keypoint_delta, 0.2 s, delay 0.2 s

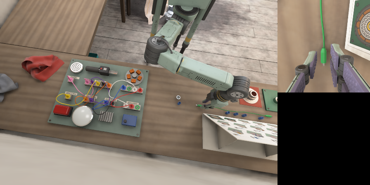R 401 725 207, -3 100 0, -14 0 -99, 23. Base. Camera 772, 4 94 35, 100 -4 0

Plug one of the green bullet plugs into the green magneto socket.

R498528501 B500500500
